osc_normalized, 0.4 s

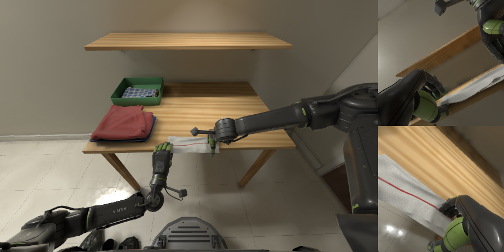R 453 -108 22, -15 0 -99, 99 -2 -15, 68, tips 15 5 125, 21 88 125, 4 88 125, -13 88 121, -28 91 109. L 442 86 19, 87 -13 -47, -47 -2 -88, 24, tips 16 -26 124, 21 -66 125, 4 -64 125, -13 -62 122, -28 -72 110. Base. Head 0 46. Camera 102 0 533, 70 0 -72, 0 -100 0

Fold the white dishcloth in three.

[0.000, 0.000, 0.000, 0.000, 0.000, 0.000, -0.43, 0.000, 0.000, 0.000, 0.000, 0.000, 0.000, 0.000, 0.000, 0.000, 0.000, 0.000, 0.000, 0.000, 0.000, 0.000, -0.017, -0.005, -0.027, 0.000, 0.000, 0.000, 0.78, -0.002, -0.036, 0.000, 0.000, 0.031, 0.000, 0.000, 0.039, 0.001, 0.000, 0.046, -0.006, -0.001, 0.040, 0.000, 0.000, 0.000, 0.000, 0.000, 0.000]
